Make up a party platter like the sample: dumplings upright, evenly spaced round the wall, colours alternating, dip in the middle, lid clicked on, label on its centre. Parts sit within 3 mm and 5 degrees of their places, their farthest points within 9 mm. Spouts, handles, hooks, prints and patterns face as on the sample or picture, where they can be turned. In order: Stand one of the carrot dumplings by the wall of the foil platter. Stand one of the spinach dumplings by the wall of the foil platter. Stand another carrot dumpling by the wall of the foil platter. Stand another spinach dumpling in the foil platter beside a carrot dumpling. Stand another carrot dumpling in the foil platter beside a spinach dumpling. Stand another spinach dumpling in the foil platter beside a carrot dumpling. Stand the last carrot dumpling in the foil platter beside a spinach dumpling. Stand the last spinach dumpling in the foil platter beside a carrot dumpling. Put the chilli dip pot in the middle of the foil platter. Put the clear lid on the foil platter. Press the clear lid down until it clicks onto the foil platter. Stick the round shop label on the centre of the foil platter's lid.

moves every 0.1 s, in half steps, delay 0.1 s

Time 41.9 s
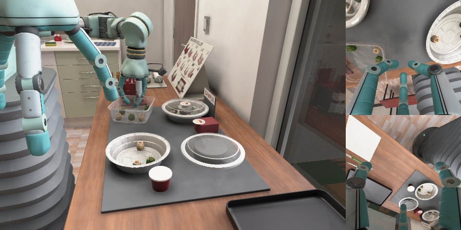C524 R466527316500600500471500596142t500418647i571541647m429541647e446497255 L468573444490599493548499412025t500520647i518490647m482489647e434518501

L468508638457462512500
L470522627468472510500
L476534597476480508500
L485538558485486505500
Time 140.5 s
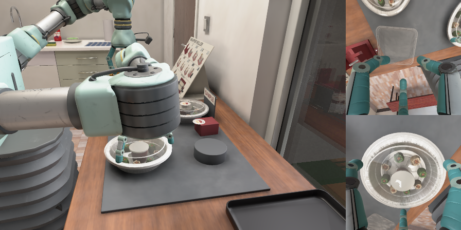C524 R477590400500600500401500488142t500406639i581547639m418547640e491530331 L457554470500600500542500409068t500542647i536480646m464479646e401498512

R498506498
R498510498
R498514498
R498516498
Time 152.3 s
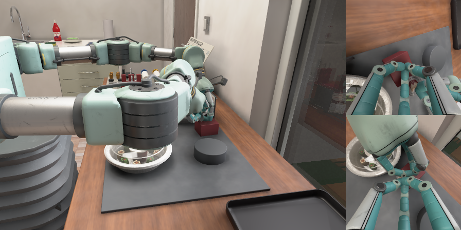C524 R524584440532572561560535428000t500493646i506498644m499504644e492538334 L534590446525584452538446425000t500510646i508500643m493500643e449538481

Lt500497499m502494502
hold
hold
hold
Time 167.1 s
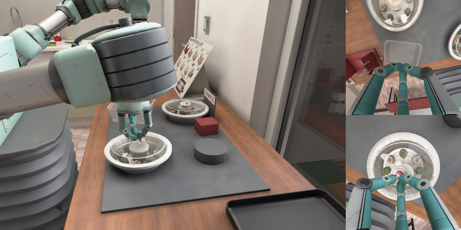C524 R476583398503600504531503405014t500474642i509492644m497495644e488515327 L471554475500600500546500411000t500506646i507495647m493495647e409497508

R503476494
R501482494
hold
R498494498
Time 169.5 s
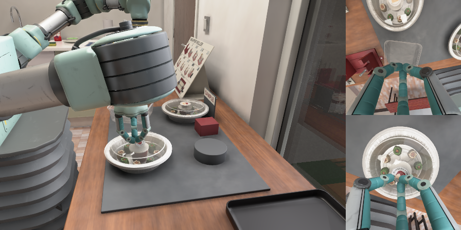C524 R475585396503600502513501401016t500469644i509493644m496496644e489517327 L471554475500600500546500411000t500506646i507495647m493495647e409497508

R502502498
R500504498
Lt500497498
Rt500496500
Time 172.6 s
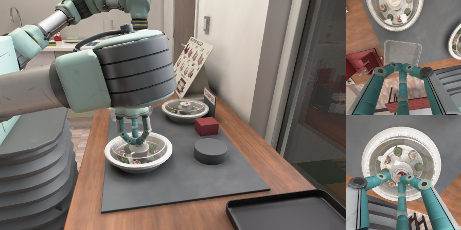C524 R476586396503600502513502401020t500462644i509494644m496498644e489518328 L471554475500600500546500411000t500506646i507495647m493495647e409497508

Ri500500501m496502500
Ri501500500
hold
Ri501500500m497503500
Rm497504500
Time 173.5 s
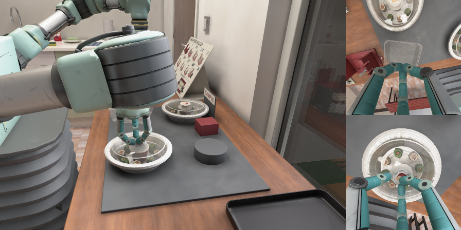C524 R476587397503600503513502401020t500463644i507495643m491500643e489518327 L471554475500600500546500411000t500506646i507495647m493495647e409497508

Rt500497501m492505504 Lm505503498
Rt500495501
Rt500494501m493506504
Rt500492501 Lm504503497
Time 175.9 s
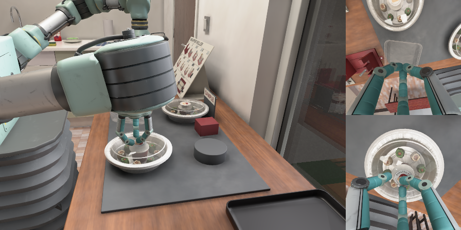C524 R476586398496600503513503401024t500463645i507494643m487504644e490520327 L471554475500600500546500411000t500506646i507495647m493495647e409497508

R498512491489500514500t500495498m489499503
R495510493492500511500t500495499m489500503
R495510495t500498501
Rt500503502m492504503
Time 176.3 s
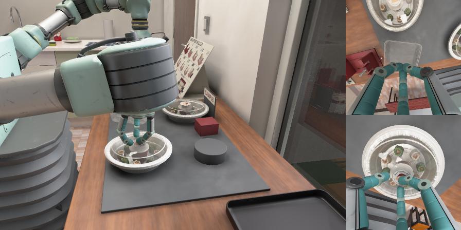C524 R476587397490599499513501401030t500459643i507493642m483501644e490520328 L471554475500600500546500411000t500506646i507495647m493495647e409497508

hold
Rt500504502m495510503
Rt500505502m495510503
Rt500504502m495510503 Li496502497
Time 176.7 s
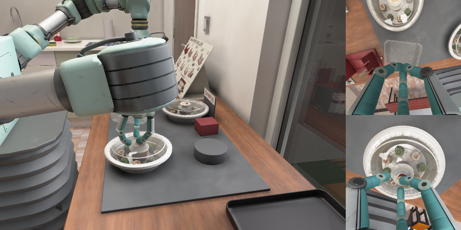C524 R476586398490599500513501401030t500461644i507494643m480505645e490520328 L471554475500600500546500411000t500506646i507495647m493495647e409497508

Rm495510503
Rm494509503
Rm493507502
R496512491
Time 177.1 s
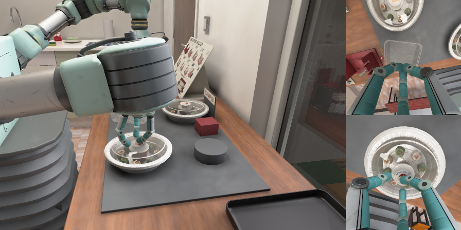C524 R476586398490599500513502401032t500463645i508495643m477512646e490520328 L471554475500600500546500411000t500506646i507495646m493495647e409497508

R495510493
R495506495 Lm504502498
R496504497
R496500497m489500501
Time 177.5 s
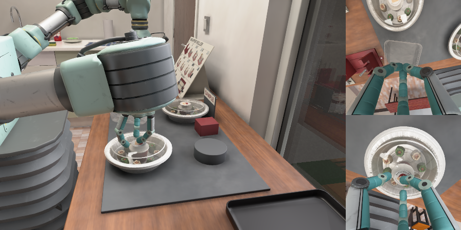C524 R476586398490599500513501401035t500463646i508495643m474515647e490520328 L471554475500600500546500411000t500506646i507495646m493495647e409497508

R496496497m488499501
R496486497m488499501
R496470497m493503500
R498460498m497505499
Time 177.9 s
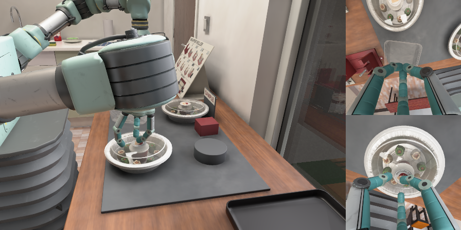C524 R476584398489599498513500401042t500465646i508495643m461515649e489518329 L471554475500600500546500411000t500506646i507495646m493495647e409497508

R498456500m499506499
R496466497m500505499
Rm500504499
hold
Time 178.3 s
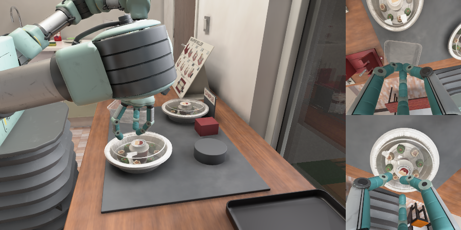C524 R476579398489599498513499401044t500465646i508495643m461520647e489515329 L471554475500600500546500411000t500506646i507495646m493495647e409497508

hold
hold
R499482496t500495501i525525504m504498500 Lt500504502i501499501m498499501
R498464487t500486501i534530503m497502500 Lt500530508i526485508m473484508
R498442455501500496500t500479501i532527503m489507500 Lt500558506i552470505m450471505
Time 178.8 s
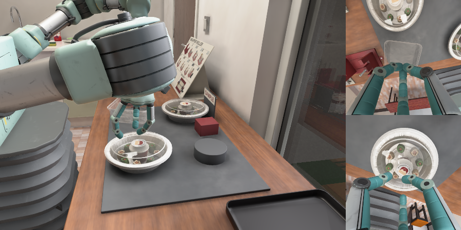C524 R476576397489599498513499401057t500460647i524511647m462521647e488513328 L471554475500600500546500411010t500513649i511493648m489493649e409497508

R495432420501500494500t500474500i533522499m481511500 Lt500566499i558467499m445468500
R493432385502500490500t500475500i529517499m477514500 Lt500549494i544475493m456475493
R493438362502500490500t500472499i525515500m479512500 Lt500527493
R492444356502500490500t500474495i526515494m476514494 Lt500511496
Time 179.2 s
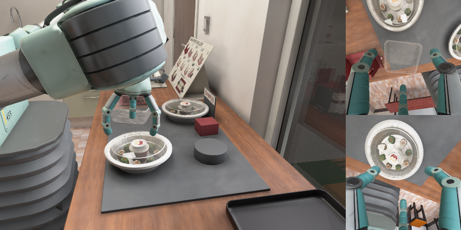C524 R476566381494600499513500401126t500428647i561535648m438535648e483506312 L471554475500600500546500411141t500580648i567460648m433460649e409497508

R493450364502500490500t500474489i525515488m476514488
R494460393501500492500t500475483i527516483m474515483 Lt500501499
R496472426501500494500t500480485i521512485m480512485 Lt500499500
R496484458 Lm500501500
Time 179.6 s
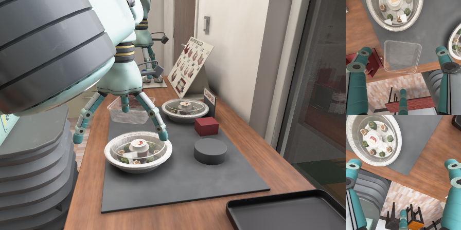C524 R475559363499600501513501401142t500399635i587551636m413550636e476504294 L471554475500600500546500411142t500583647i571459647m429458647e409497508

Rt500495495
R497496495498500500500
hold
hold
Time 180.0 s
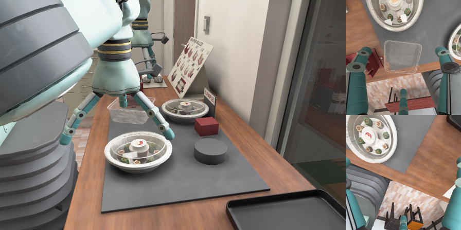C524 R475558359499600500513500401142t500391627i595555629m406554630e473504289 L471554475500600500546500411142t500582647i571459647m429459647e409497508

hold
hold
hold
hold
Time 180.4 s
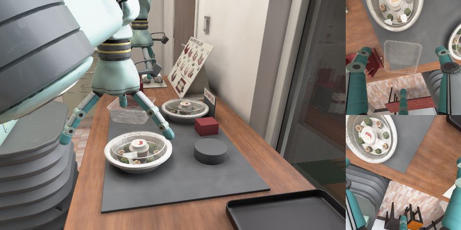C524 R475558359500600500513500401142t500391627i595555629m406554630e473504289 L471554475500600500546500411142t500582647i571459647m429459647e409497508

hold
hold
hold
hold
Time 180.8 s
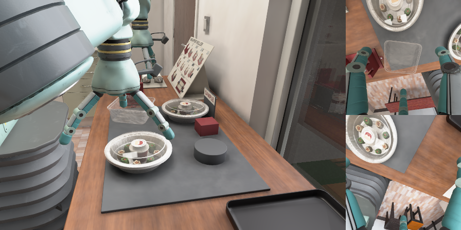C524 R475558359500600500513500401142t500391627i595555629m406554630e473504289 L471554475500600500546500411142t500582647i571459647m429459647e409497508

done
